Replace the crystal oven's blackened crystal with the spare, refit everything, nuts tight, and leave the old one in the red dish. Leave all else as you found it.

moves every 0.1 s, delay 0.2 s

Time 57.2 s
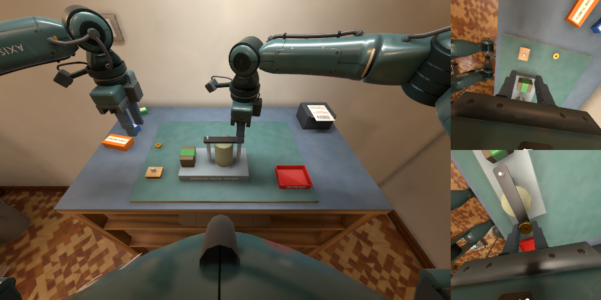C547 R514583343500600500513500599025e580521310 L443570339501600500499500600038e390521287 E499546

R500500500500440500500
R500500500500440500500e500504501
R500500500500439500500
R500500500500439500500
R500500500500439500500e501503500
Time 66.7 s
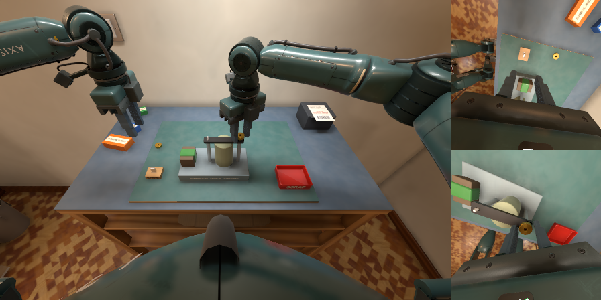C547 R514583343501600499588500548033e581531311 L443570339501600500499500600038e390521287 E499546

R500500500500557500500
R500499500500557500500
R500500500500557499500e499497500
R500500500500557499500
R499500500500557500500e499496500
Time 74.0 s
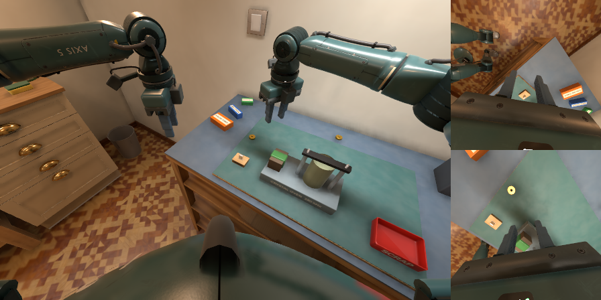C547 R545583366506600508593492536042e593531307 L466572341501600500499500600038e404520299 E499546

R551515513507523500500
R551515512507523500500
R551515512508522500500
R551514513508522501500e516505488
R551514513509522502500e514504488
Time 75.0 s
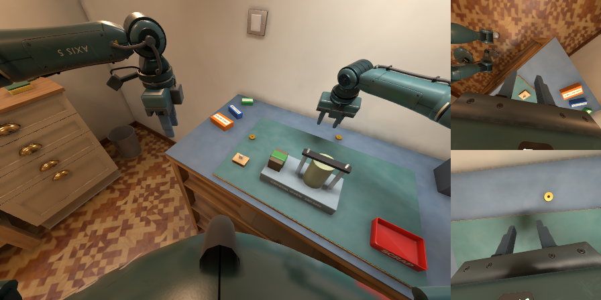C547 R600599380517595526588497452042e612539294 L466573341501600500499500600038e404520299 E499546

R533529508
R522524505
R512516503
R506508502
R502504501
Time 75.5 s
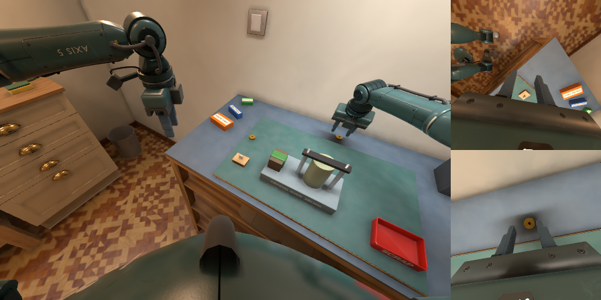C547 R620613384519594528583500444042e610547295 L466573341501600500499500600038e404520298 E499546

hold
hold
R500500500
hold
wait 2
R501506501
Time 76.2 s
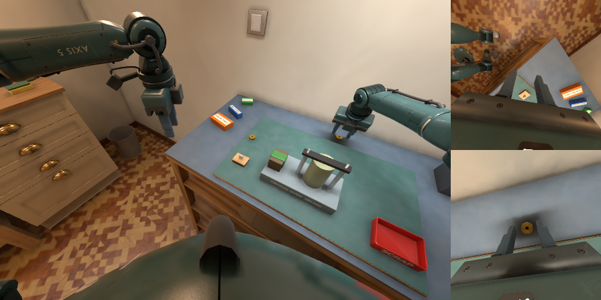C547 R622615385519594528583500445042e609548295 L466573341501600500499500600038e405520299 E499546

R502512502
R501512501
R500509500
hold
hold
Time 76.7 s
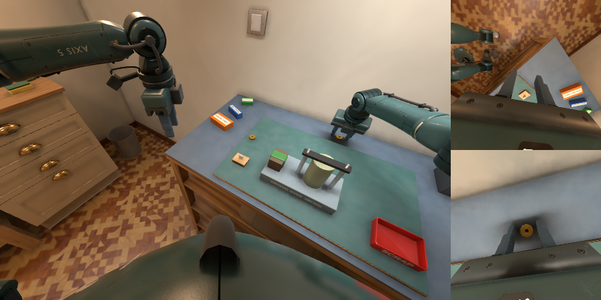C547 R622619385519594528583500445042e608550296 L466573341501600500499500600038e405520299 E499546

R500500500500500500460
R501500500500500500460
R501500500500500500462
hold
hold
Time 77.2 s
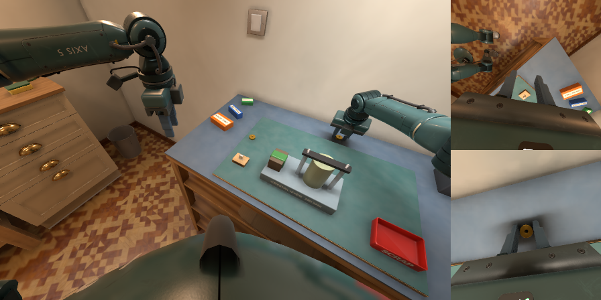C547 R622620385519594528583500445025e607551297 L466573341501600500499500600038e405520299 E499546

hold
R499499500
R499494500
R500487500
R499475500e506485499
R496467500
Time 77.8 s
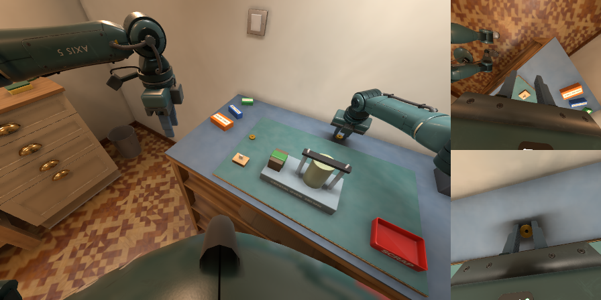C547 R622618385519594528583500445024e608550296 L466573341501600500499500600038e405520299 E499546

R485466497
R471472494
R460483493
R455494492
R453500491
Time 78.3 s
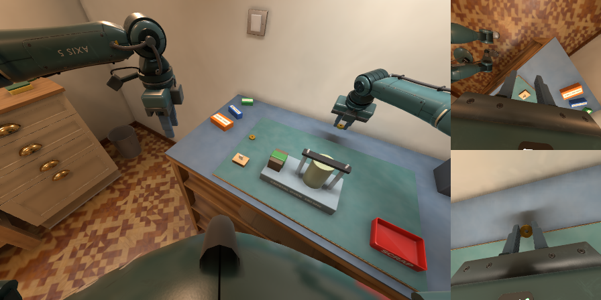C547 R613603384520594529583500445024e612542294 L466573341501600500499500600038e404521299 E499546

R453500491e495496505
R452500492e492495507
R452500492
R452501491
R453500491
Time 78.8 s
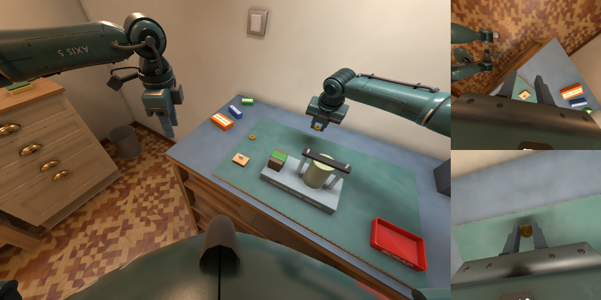C547 R588603379519594529583500444024e610540295 L466573341501600500499500600038e405520299 E499546

R453500491
R453500491
R455500492e479498514
R461500493
R472500495
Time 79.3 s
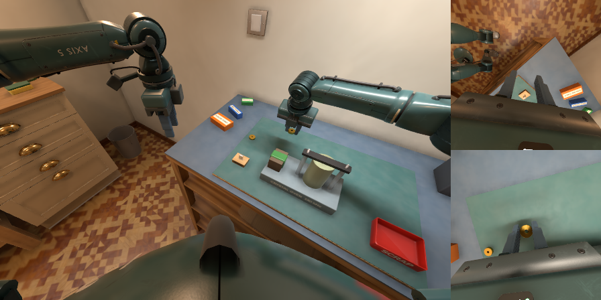C547 R563603374520594528583499445024e602541301 L466573341501600500499500600038e405520299 E499546

R482500496
R492500498
hold
R500500500
hold
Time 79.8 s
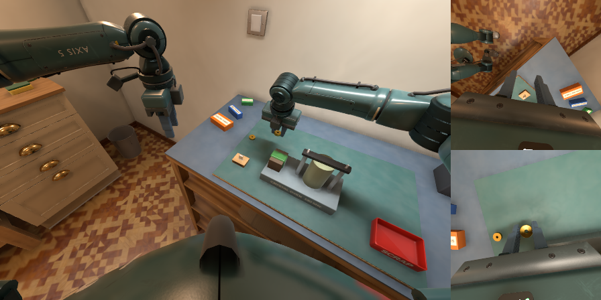C547 R552603372520594528583499445024e596541305 L466573341501600500499500600038e405521299 E499546

hold
B500500493
B500500481
B500500467
B500500455
B500500444
B500500435
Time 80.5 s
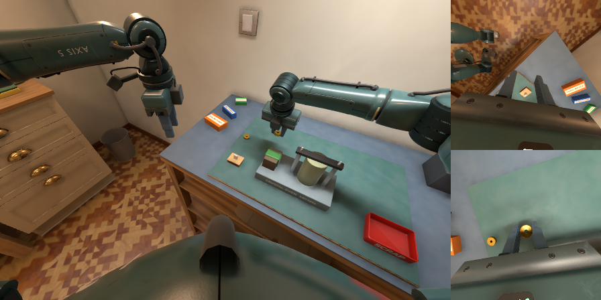C547 R552603372520594528583499445024e596541305 L466573341501600500499500600038e405521299 E499546

B500500429
B500500426
B500500424
B500500426
B500500430
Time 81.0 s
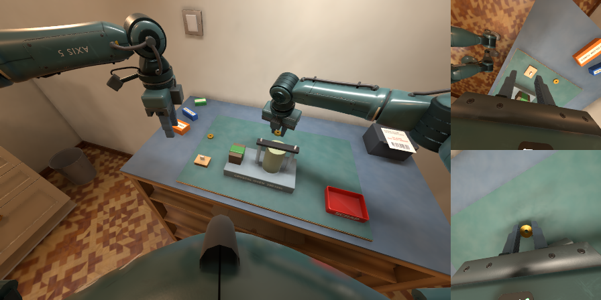C547 R552603372519594528583500445024e596541305 L466573341501600500499500600038e405521299 E499546

B500500437
B500500446
B500500457
B500500470
B500500483
